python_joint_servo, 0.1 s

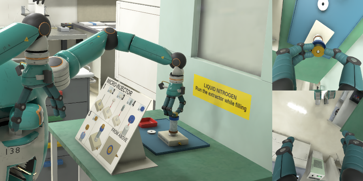R joints 107 56 -51 110 116 -111 -5, 354 -115 326, 0 0 -100, 0 100 0, 126, tips 0 -75 146, 12 74 147, -12 74 147. L joints 86 117 -99 82 -67 74 64, 282 677 123, 0 0 -100, 7 100 0, 22, tips 0 23 129, 12 -16 131, -12 -16 131. Torso joints 475. Base. Camera 1189 -831 696, -57 78 -26, 80 60 3
right.servo_j([1.862, 0.983, -0.884, 1.927, 2.024, -1.935, -0.080])
right.gripper.move(0.126)
right.move_thumb(0.000, -0.075, 0.146)
right.move_index(0.012, 0.074, 0.147)
right.move_middle(-0.012, 0.074, 0.147)
left.servo_j([1.497, 2.042, -1.729, 1.432, -1.170, 1.287, 1.123])
left.gripper.move(0.022)
left.move_thumb(0.000, 0.023, 0.129)
left.move_index(0.012, -0.016, 0.131)
left.move_middle(-0.012, -0.016, 0.131)
torso.move(0.475)
base.move(0.000, 0.000, 0.000)

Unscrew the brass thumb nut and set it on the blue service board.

right.servo_j([1.862, 0.981, -0.885, 1.924, 2.023, -1.936, -0.081])
left.servo_j([1.452, 2.029, -1.689, 1.417, -1.164, 1.288, 1.618])
left.gripper.move(0.008)
left.move_thumb(0.000, 0.015, 0.126)
left.move_index(0.012, -0.008, 0.127)
left.move_middle(-0.012, -0.008, 0.127)
